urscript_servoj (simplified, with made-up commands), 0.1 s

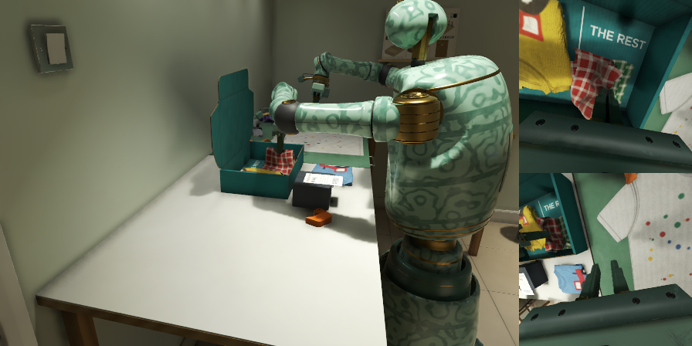R joints 111 68 -85 108 136 -102 61, 507 -305 959, 11 28 -95, 21 -94 -25, 20. L joints 98 -1 -84 70 -135 105 48, 561 -74 863, 10 -9 -99, 18 -98 11, 2. Torso joints 210. Base. Camera 91 1106 1266, 40 -84 -37, -91 -42 0
right: servoj([1.9343, 1.1953, -1.4838, 1.8790, 2.3712, -1.7829, 1.0565])
right: rq_move(208)
left: servoj([1.7097, -0.0159, -1.4673, 1.2301, -2.3498, 1.8322, 0.8452])
left: rq_move(249)
set_torso([0.210])
set_base([0.000, 0.000, 0.0000])

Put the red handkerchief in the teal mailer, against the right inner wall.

left: servoj([1.6978, -0.0647, -1.4794, 1.1553, -2.3491, 1.8174, 0.8282])
left: rq_move(255)
set_base([0.000, 0.000, -0.0001])
